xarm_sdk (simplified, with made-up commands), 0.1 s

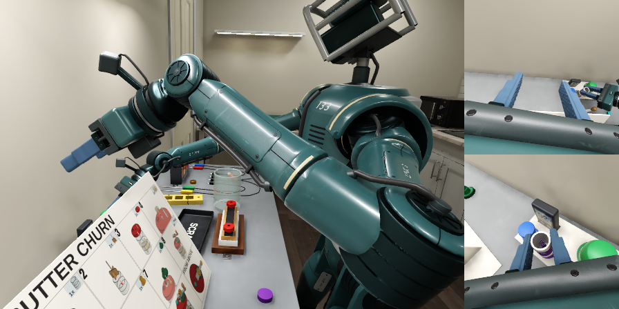R 659 96 93, 48 61 -64, 78 -62 -1, 28. L 536 357 359, 82 -7 -57, -9 -100 -1, 61. Base. Camera 273 768 499, 8 -96 -28, -99 -10 4
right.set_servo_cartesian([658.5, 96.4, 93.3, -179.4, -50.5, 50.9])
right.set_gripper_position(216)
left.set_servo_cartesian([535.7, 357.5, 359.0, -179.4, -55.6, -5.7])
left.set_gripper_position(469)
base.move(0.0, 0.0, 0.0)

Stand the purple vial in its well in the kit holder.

right.set_servo_cartesian([663.8, 99.0, 86.4, -179.6, -50.5, 51.0])
right.set_gripper_position(167)
left.set_servo_cartesian([535.6, 357.4, 359.0, -179.4, -55.6, -5.7])
base.move(0.1, -0.1, 0.0)
